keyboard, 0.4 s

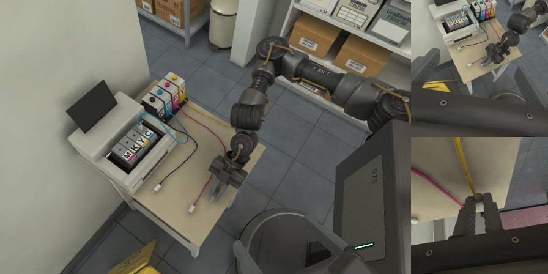R 66 872 265, -37 75 -54, 83 1 -56, 14. L 120 413 62, -34 61 72, 93 14 33, 110. Camera 902, 3 88 48, 100 -4 0

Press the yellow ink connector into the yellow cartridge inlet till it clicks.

R> a48 r69 w24 i17 q12 j19 x14
